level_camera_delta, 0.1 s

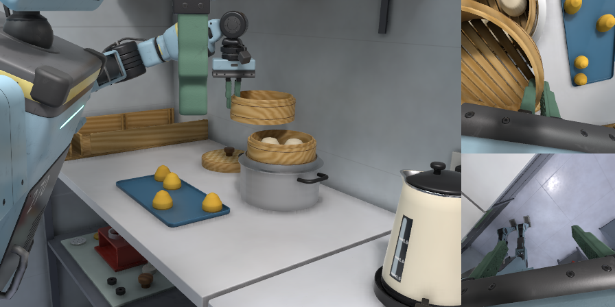R -32 64 428, 0 100 0, 9 0 -100, 110. L 10 243 1326, 0 100 0, -99 0 -10, 9. Base. Camera 477, 0 28 96, 100 -2 0

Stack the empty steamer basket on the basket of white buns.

R500500500 L523503462500517500491
